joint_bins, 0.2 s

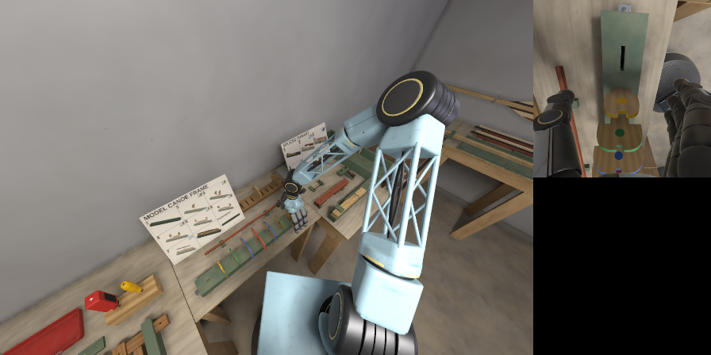R joints 14 47 38 127 -63 31 -151, 527 155 90, -3 -2 -100, -70 -72 3, 152, tips 0 -91 176, 30 89 178, 0 87 178, -30 89 178. Torso joints 652. Base. Camera 19 214 951, 66 9 -74, 13 -99 0

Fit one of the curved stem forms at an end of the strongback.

136 120 140 129 142 136 118 234 128 133 129 128 122 128 128 123 129 128 122 128 128 128 128 128
